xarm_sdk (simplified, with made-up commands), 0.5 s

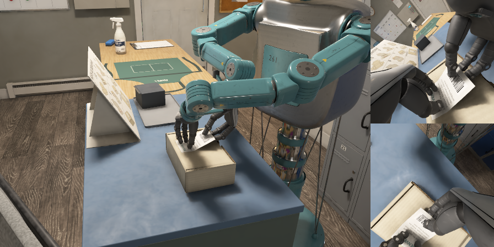R 497 46 951, 74 -23 -63, -60 19 -78, 1, tips 15 37 124, 22 53 125, 4 54 126. L 570 31 937, 0 -1 -100, 15 99 -1, 22, tips 16 -28 123, 21 -65 124, 4 -66 124. Base. Camera 1042 739 1430, -49 -75 -45, -83 55 0
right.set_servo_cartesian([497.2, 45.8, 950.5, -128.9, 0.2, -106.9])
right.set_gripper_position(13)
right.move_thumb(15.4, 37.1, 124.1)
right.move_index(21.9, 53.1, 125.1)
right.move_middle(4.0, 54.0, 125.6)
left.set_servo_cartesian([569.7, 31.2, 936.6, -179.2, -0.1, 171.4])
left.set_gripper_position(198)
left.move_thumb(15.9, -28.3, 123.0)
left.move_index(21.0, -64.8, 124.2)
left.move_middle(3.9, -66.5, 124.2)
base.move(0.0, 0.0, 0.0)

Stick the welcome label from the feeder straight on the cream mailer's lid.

right.set_servo_cartesian([478.9, 51.8, 955.9, -129.0, 0.2, -107.0])
right.set_gripper_position(230)
right.move_thumb(15.4, 27.1, 124.1)
right.move_index(21.1, 69.1, 125.0)
right.move_middle(4.0, 67.8, 124.7)
left.set_servo_cartesian([568.9, 31.5, 931.8, -179.0, -0.2, 171.4])
left.set_gripper_position(218)
left.move_thumb(15.6, -28.0, 123.8)
left.move_index(21.1, -66.8, 125.2)
left.move_middle(3.9, -68.1, 125.1)
base.move(-0.1, 0.0, 0.0)
